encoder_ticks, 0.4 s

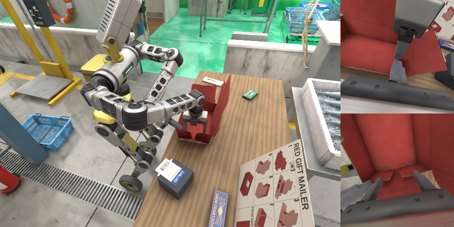R joints 99 28 -109 87 -81 76 -34, 491 -122 94, 1 0 -100, 100 1 1, 85. L joints 97 -18 -116 97 -134 90 127, 412 -125 94, 80 2 -59, 2 -100 0, 0. Torso joints 376. Base. Camera 589 -733 811, -25 67 -70, 96 29 -6
3179,2366,807,3036,1129,2910,1656,85,3150,1842,729,3156,527,3075,3489,0,376,0,0,2048

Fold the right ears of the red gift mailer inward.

3172,2373,797,3056,1113,2894,1672,86,3147,1842,724,3152,524,3071,3491,0,375,0,0,2048
